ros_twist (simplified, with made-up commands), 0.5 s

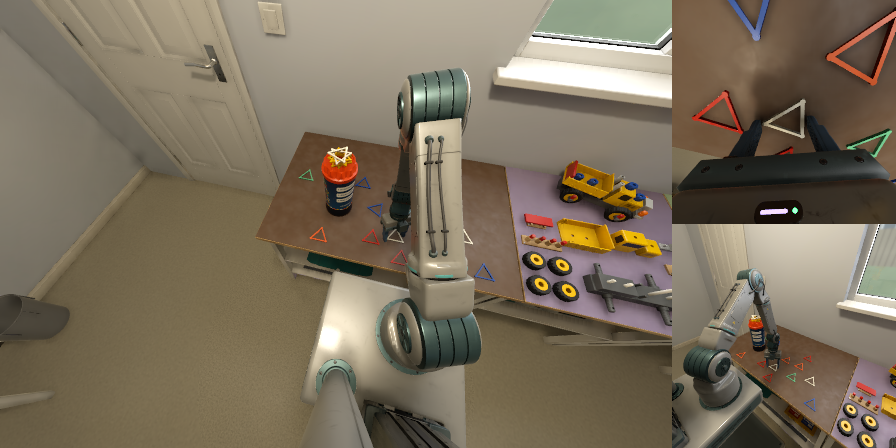R 412 40 755, -18 -10 -98, 50 -87 0, 65. Base. Camera -13 166 1538, 47 12 -87, 24 -97 0

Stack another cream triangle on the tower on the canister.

twist: {linear: {x: 0.002, y: 0.003, z: 0.040}, angular: {x: 0.00, y: 0.00, z: 0.00}}
gripper: {position: 0.046}
cmd_vel: {linear: {x: 0.000, y: 0.000}, angular: {z: 0.000}}
